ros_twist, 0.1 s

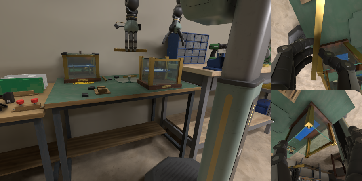R 405 -262 1089, -14 27 -95, -87 -50 -2, 126, tips 0 -76 145, 23 74 147, 0 74 147, -23 74 147. L 402 153 1031, 0 0 -100, 76 -65 0, 7, tips 0 11 142, 23 -14 146, 0 -14 145, -23 -14 145. Base. Camera -238 667 1027, 72 -63 -29, -65 -76 3

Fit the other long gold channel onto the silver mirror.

right_twist: {linear: {x: -0.004, y: -0.002, z: 0.001}, angular: {x: 0.00, y: 0.00, z: 0.00}}
right_gripper: {position: 0.126}
right_thumb: {thumb_x: 0.000, thumb_y: 0.000, thumb_z: 0.000}
right_index: {index_x: 0.000, index_y: 0.000, index_z: 0.000}
right_middle: {middle_x: 0.000, middle_y: 0.000, middle_z: 0.000}
right_ring: {ring_x: 0.000, ring_y: 0.000, ring_z: 0.000}
left_twist: {linear: {x: 0.000, y: 0.000, z: 0.000}, angular: {x: 0.00, y: 0.00, z: 0.00}}
left_gripper: {position: 0.000}
left_thumb: {thumb_x: 0.000, thumb_y: 0.000, thumb_z: 0.000}
left_index: {index_x: 0.000, index_y: 0.000, index_z: 0.000}
left_middle: {middle_x: 0.000, middle_y: 0.000, middle_z: 0.000}
left_ring: {ring_x: 0.000, ring_y: 0.000, ring_z: 0.000}
cmd_vel: {linear: {x: 0.009, y: 0.009}, angular: {z: -0.07}}
